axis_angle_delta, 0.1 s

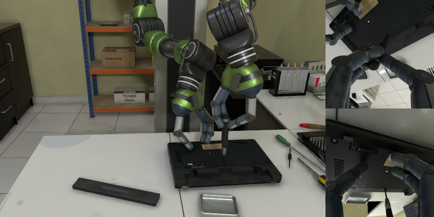R 636 -34 44, 25 25 -94, -45 88 11, 35, tips 0 -27 145, 12 25 147, -12 25 146. L 724 21 143, -8 -17 -98, 64 75 -18, 0, tips 0 9 142, 12 -3 144, -12 -12 147. Camera 1342 -179 455, -91 6 -40, 7 100 1

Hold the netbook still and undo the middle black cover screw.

right position: 0.0 -0.1 -0.5; rotation: 0.66 0.75 -0.03 0.5; gripper: 4.1; thumb: 0.0 -0.6 0.2; index: 0.0 0.0 0.0; middle: 0.0 0.0 0.0
left position: -0.1 0.0 -0.4; rotation: 0.00 0.00 1.00 36.0; thumb: 0.0 -1.9 -0.9; index: 0.0 0.9 -0.4; middle: 0.0 2.7 -1.4
